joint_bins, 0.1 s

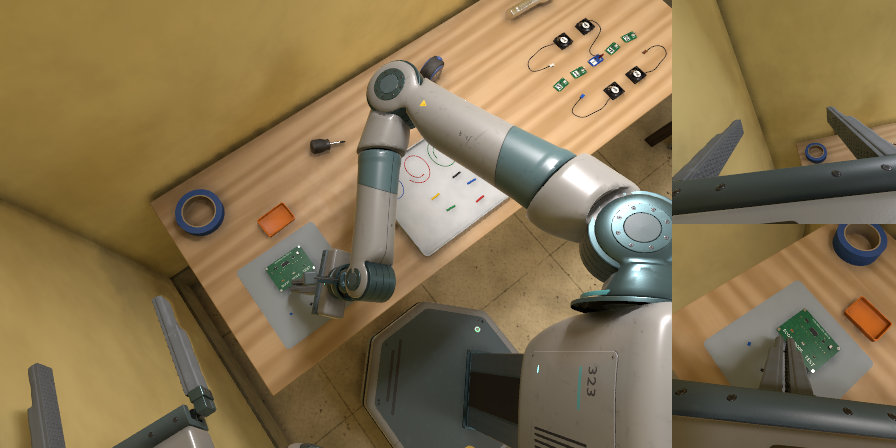R joints 66 42 -102 132 -155 86 98, 527 -172 49, 54 0 -84, -1 -100 -1, 4. L joints 56 -11 -1 115 36 -105 169, 687 -16 509, 61 -72 -32, -77 -64 -1, 128. Torso joints 759. Camera 449 -44 997, 2 -29 -96, -99 -15 3

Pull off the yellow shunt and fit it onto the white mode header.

129 121 132 119 139 142 153 0 128 128 128 128 128 128 128 255 128
